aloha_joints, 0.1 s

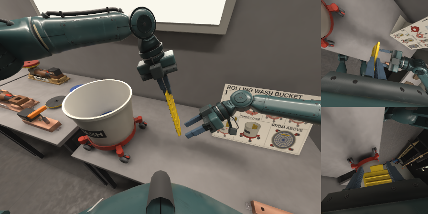R joints 87 58 -104 108 132 -46 130, 412 -112 241, -7 77 -64, -95 15 29, 64. L joints 108 20 -94 88 114 -75 66, 466 -23 388, 1 -34 -94, -2 -94 34, 5. Torso joints 395. Base. Head 0 42. Camera 113 0 630, 74 0 -67, 0 -100 0
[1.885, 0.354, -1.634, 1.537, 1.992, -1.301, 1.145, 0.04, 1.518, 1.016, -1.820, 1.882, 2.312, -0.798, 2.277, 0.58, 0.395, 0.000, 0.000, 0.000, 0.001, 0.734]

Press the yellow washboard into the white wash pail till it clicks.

[1.940, 0.335, -1.617, 1.516, 2.013, -1.356, 1.212, 0.00, 1.547, 1.085, -1.808, 1.896, 2.276, -0.882, 2.216, 0.58, 0.395, 0.000, 0.000, 0.000, 0.001, 0.732]
